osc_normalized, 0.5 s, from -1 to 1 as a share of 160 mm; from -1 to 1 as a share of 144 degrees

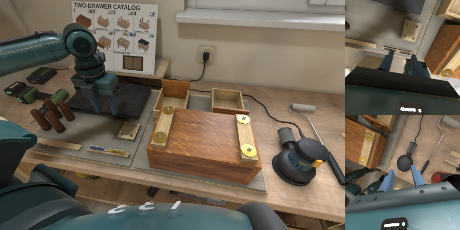R 534 -226 311, 18 24 -95, 79 -61 -1, 44. L 345 387 195, -1 0 -100, 26 -96 0, 46. Base. Head 26 45. Camera 102 36 541, 63 31 -71, 44 -90 0

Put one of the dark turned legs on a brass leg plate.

[0.000, 0.000, 0.000, 0.000, 0.000, 0.000, 0.19, -0.001, 0.722, -0.111, 0.000, -0.002, 0.000, 0.17, 0.000, 0.000, 0.000, 0.000, 0.000]
